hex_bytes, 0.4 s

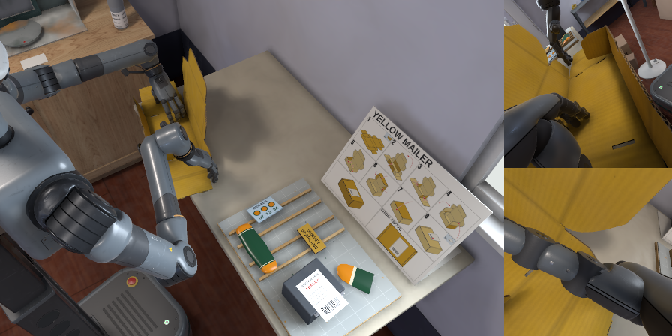R -186 1132 802, -29 95 -10, 89 30 33, 87, tips 123 0 31, 29 107 123, 6 100 126, -18 107 121. L -312 1150 1098, 2 100 1, -61 0 79, 96, tips 17 13 122, 29 -106 123, 6 -106 125, -18 -107 121. Base. Camera 2019, 0 81 59, 100 0 0

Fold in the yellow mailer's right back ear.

7FF81B78580080080012680080080080080080080088D7E48008008008008008008008008000028008008008008008008007F27FA800800800800800800
